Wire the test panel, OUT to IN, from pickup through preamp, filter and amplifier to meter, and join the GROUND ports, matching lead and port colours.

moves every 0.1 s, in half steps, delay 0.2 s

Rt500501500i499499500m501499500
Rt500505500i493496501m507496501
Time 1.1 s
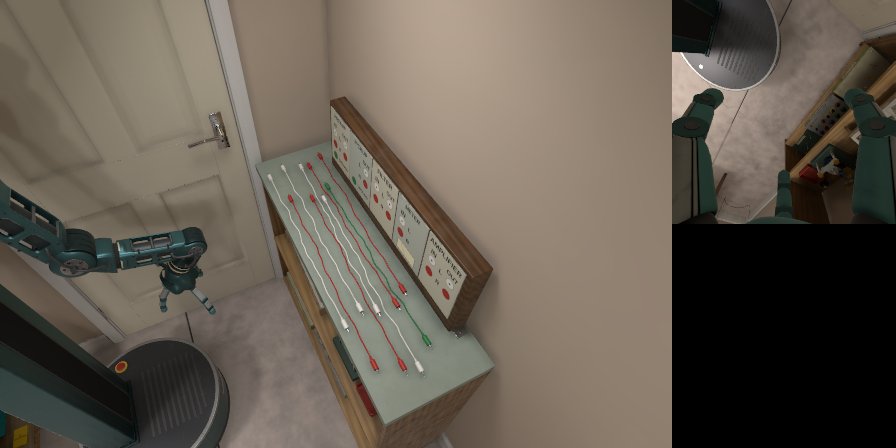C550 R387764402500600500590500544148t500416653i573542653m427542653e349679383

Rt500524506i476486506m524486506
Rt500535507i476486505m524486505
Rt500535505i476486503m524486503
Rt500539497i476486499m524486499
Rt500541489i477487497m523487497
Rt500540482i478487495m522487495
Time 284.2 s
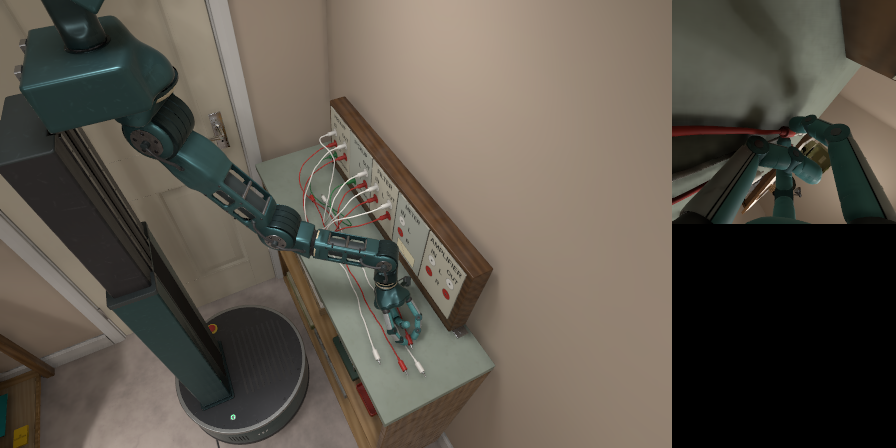C550 R544749361536564432530423444026t500529606i514508652m484509653e466684402

hold
Ri512507501m491505500
Ri510506499
Ri510506498
Ri507504500
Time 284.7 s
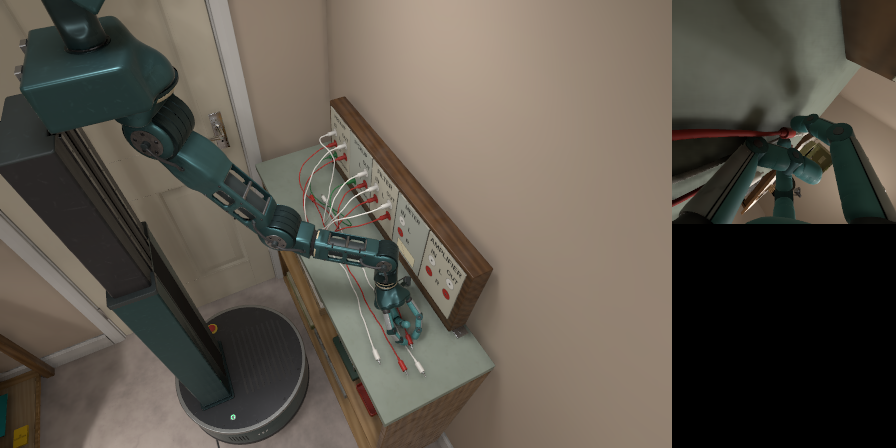C550 R544750361537564432530423444031t500529606i519511653m482510651e465684402

Ri503502501
Ri500500501m495503502
hold
hold
Rt500499502
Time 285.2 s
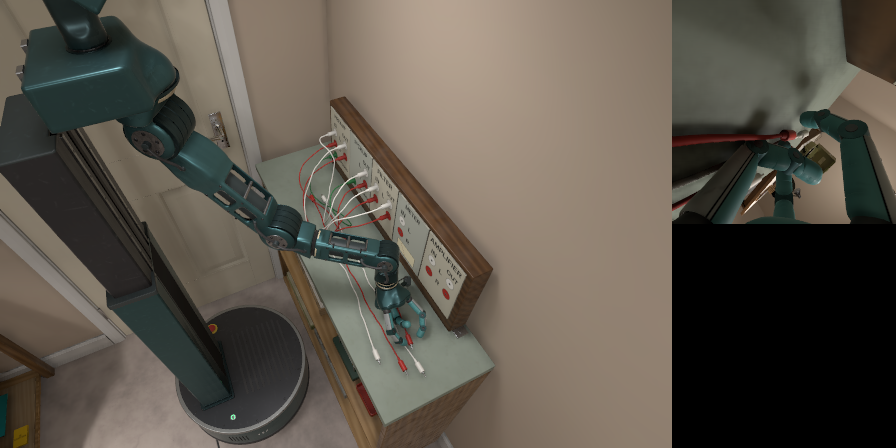C550 R544750361537564433530423444039t500530606i526515652m479512651e466684402

hold
Rt500500501
Rt500500499
Rt500500498
R492508497t500499497
R492494497
R493484499t500499501
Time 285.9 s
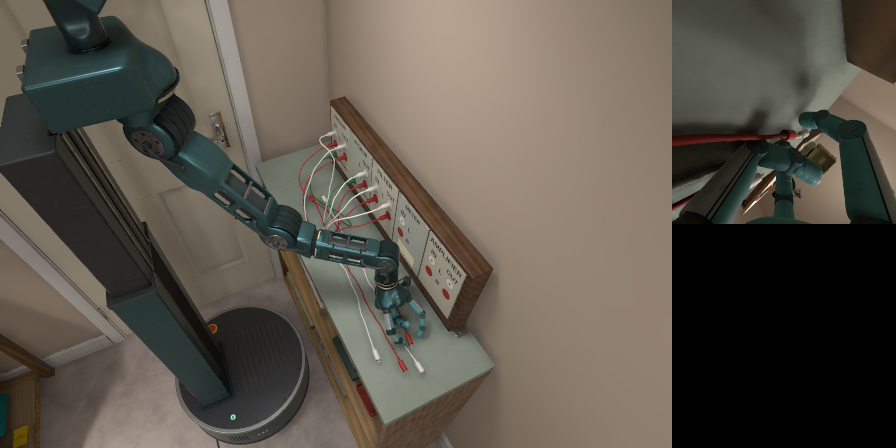C550 R544750361536564433530423444038t500530605i525514652m479512651e466684402

R499484498t500500503
Rt500501502
hold
hold
R500500500
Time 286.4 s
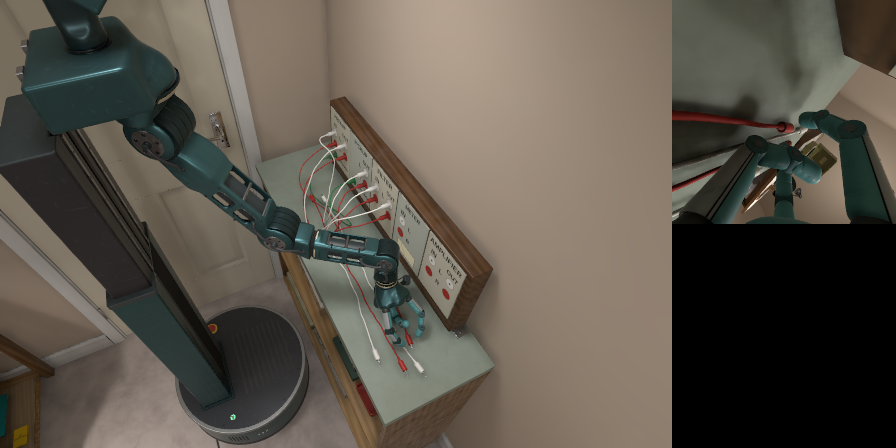C550 R543748361536565433531424443041t500529607i525514652m475514653e464684401

Ri497498501m503498500
Ri489494501m511493500
Ri489494500
hold
hold
hold
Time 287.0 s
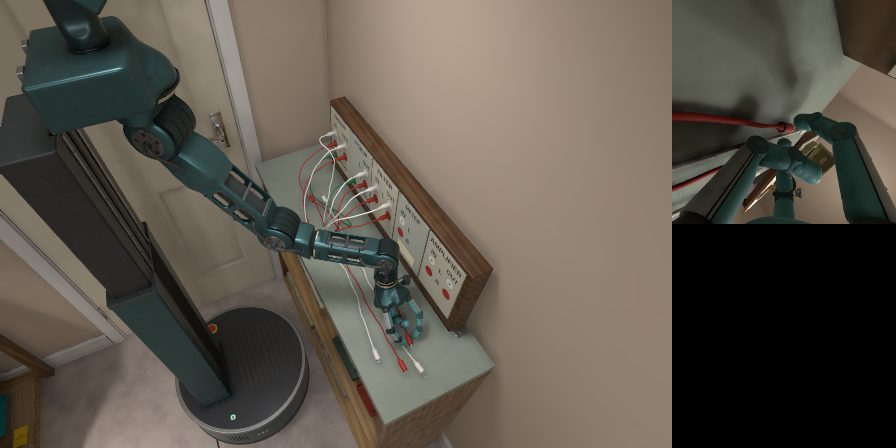C550 R543748361536565433531424443028t500530607i516509653m484509653e464685402

hold
hold
hold
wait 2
R499508503
R499514503
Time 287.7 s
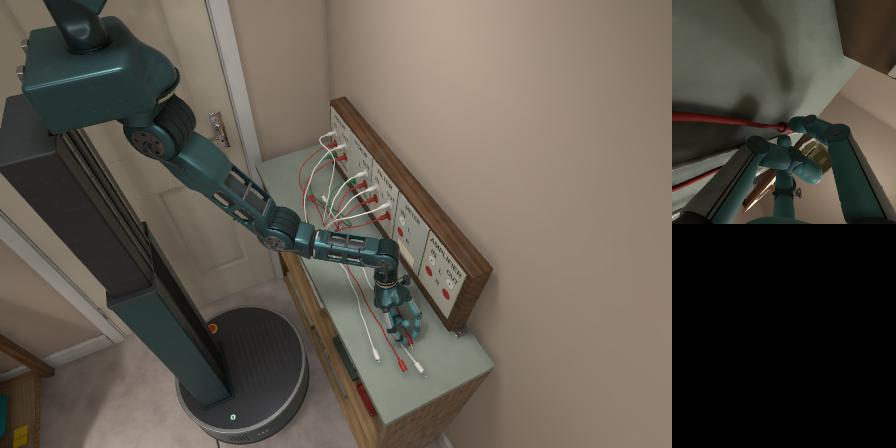C550 R543748361536565433531424443024t500530607i514508652m486508653e464685402

R497518503
R499518503
R497518503i499499500
Rm502499500
R496518502m503498500
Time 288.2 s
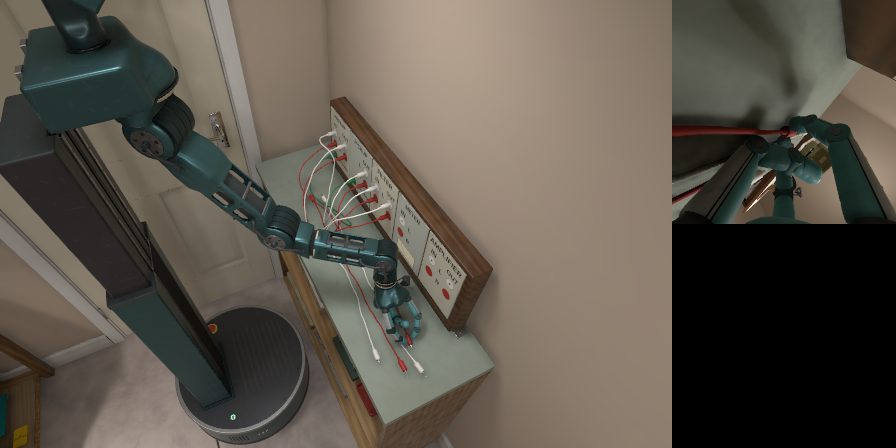C550 R543749361537564432530423443025t500530607i514508652m485509653e465684402

Ri498499500m504498499
R496514502m505497499
R496496502
R498476501
R507464497500500500500i500500499m500500499
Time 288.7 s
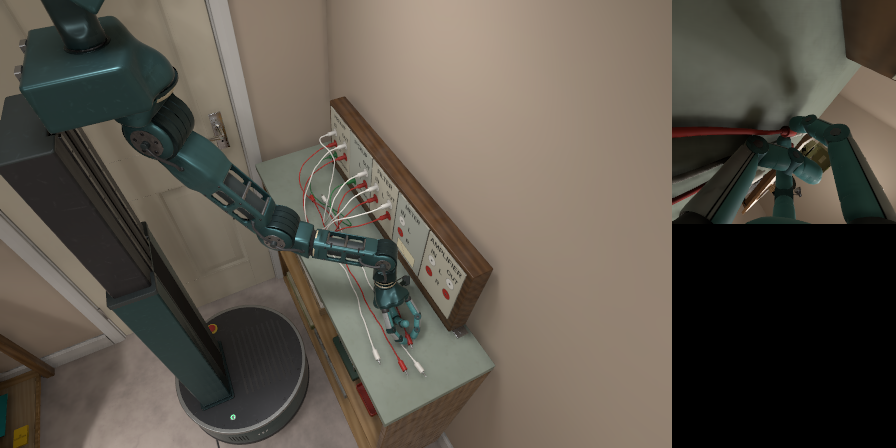C550 R543749362536564432530423443024t500530606i514508653m486508653e464685402

R513462494
R509476496m498501498
Ri499499499
Rm499500500
Ri500500501m500500501
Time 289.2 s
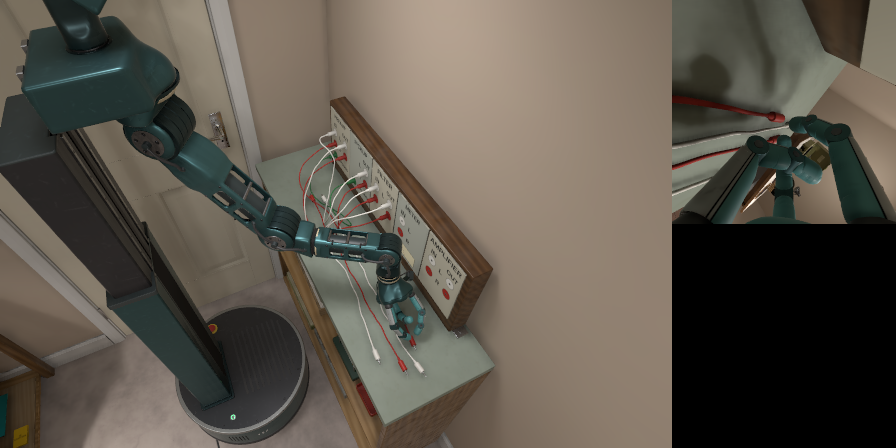C550 R545743361536564433530423443024t500530606i514508652m486508651e465684402

Ri500500501
hold
hold
hold
hold
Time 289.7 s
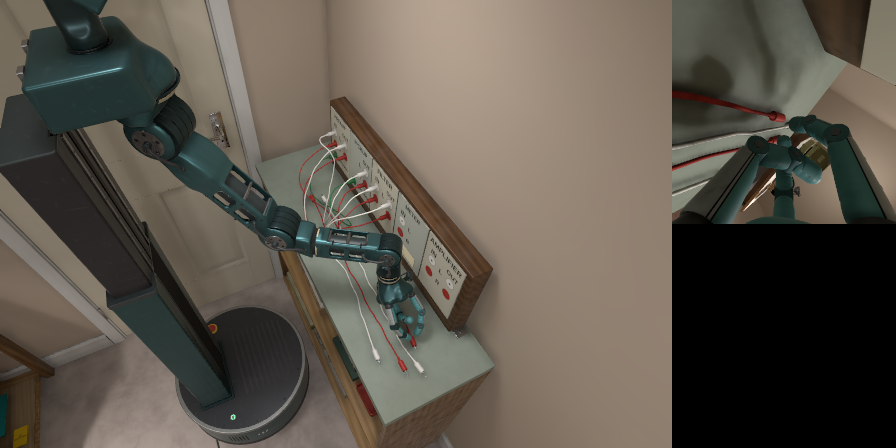C550 R545743361536564432530423443024t500530606i514508653m486508652e465684402

R500500500
hold
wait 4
R500514496497494499500
R503530492497488499500
R503538492497488499500
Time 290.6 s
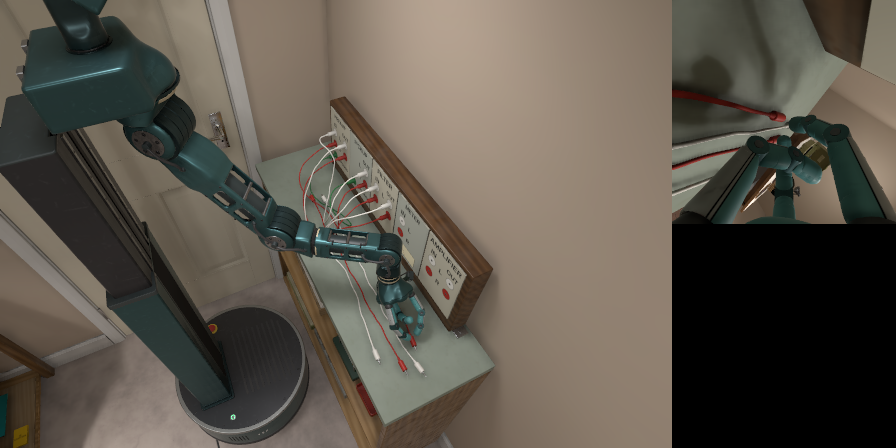C550 R545743361536564432530423443024t500530607i514508653m486508652e465684402

R504532494499492498500
R501526497
R500520500
Rm502499501
Ri501500501
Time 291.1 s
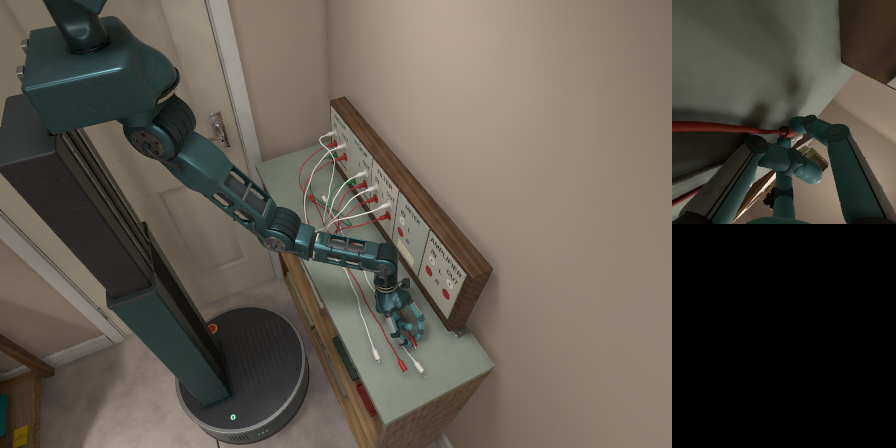C550 R546749359542562434533422447025t500530607i514508652m485508652e465684401

Rm503498501
Rm504498500
Ri492495499m511493498
Ri481489488m520488488
hold
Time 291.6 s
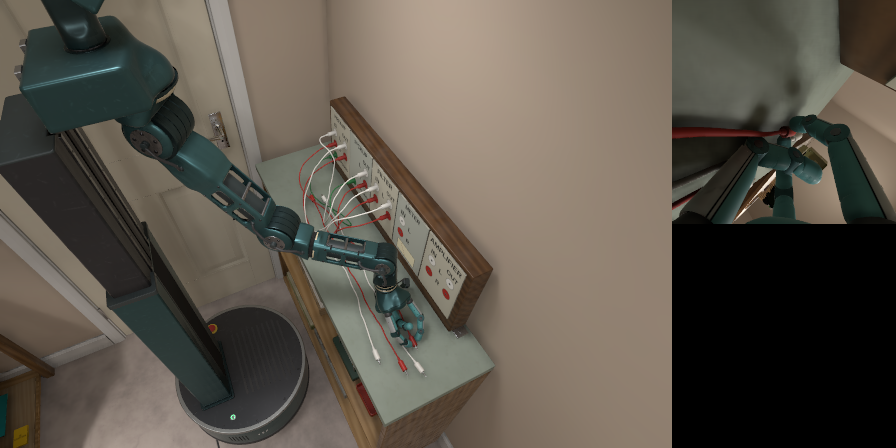C550 R546749360542561433533421448025t500530606i514508653m485509654e465684401

Ri485491489m518489488
Ri487492491m517489489
Ri487492492m516489490
Ri487492492m516489490
Ri487492492m516489490
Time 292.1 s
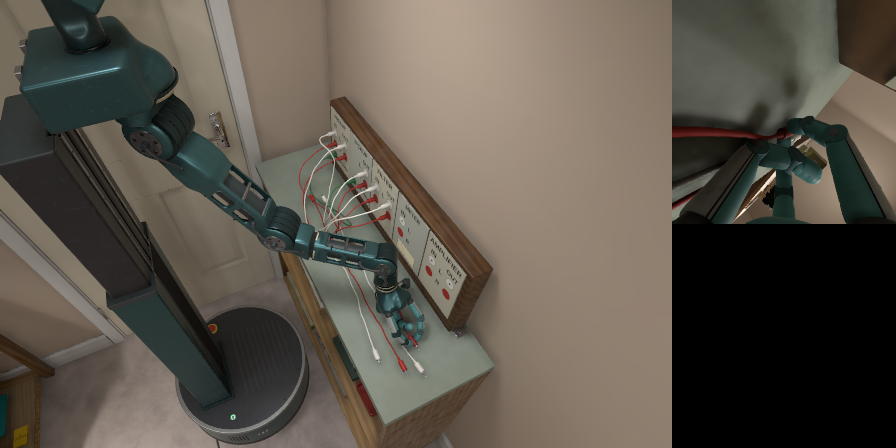C550 R546749359543561433532421448021t500530607i511506651m487507653e465684401

Rt500500499m515489491
Rt500500498i488492492m515489490
Rt500500499i488492493m515488491
Ri488492493m515488491
Rt500500501i488492493m514488491
Rt500500501i503502499m499500500
Ri507504500m499501500
Ri509505499m498501500
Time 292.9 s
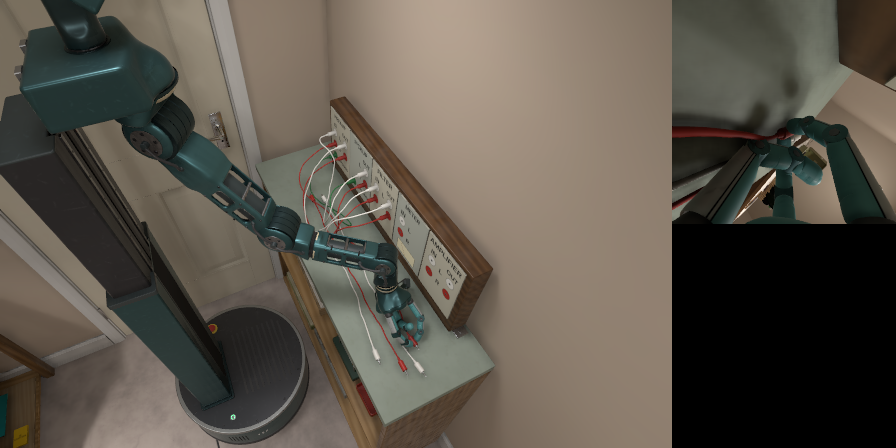C550 R546749359543561434532421448021t500530606i511506651m487508652e465684401

Ri508505499
Ri500500501m501500501
Rt500500499i496498501m502499501
Ri494497501m504498502
Rm505497502
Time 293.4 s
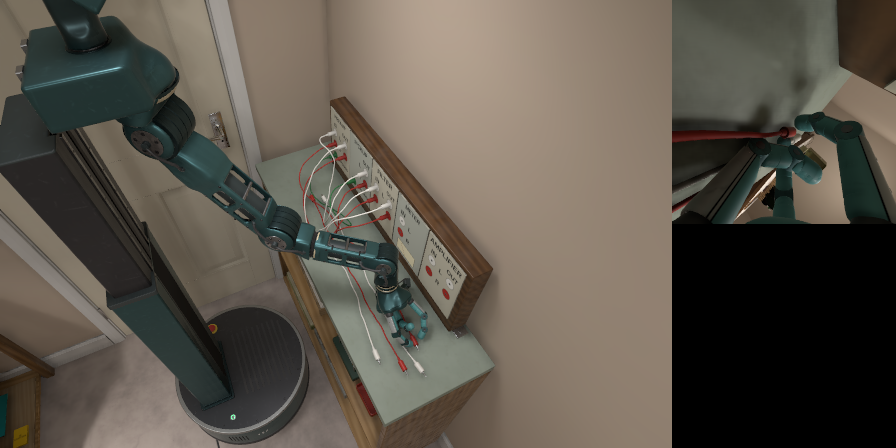C550 R547750360543561434533421448029t500529606i519511651m485509652e465684401

Rm505497501
Rt500500501m505497499
Ri498499499m504498497
Ri497498498m502499496
Rm499501497
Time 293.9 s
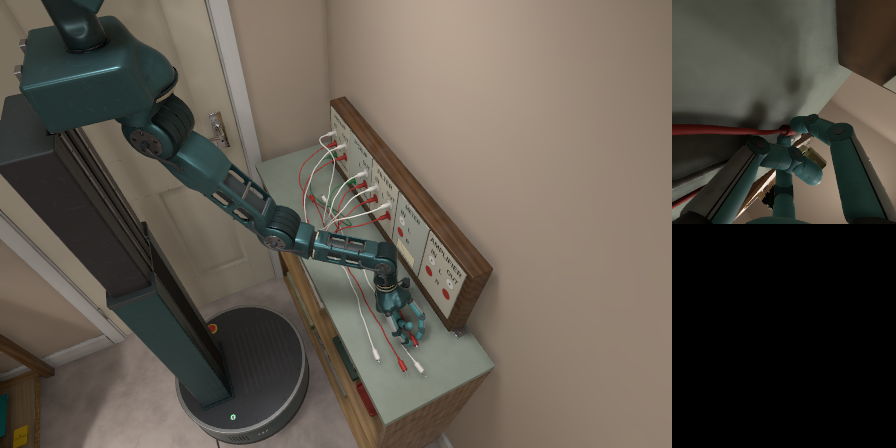C550 R546749360543561433533421448025t500530606i515509651m487508654e465684401

Ri497498498m500500496
Ri487492496m513492493
Ri483490490m519489487
Rt500499501m519489487
Rm519489487
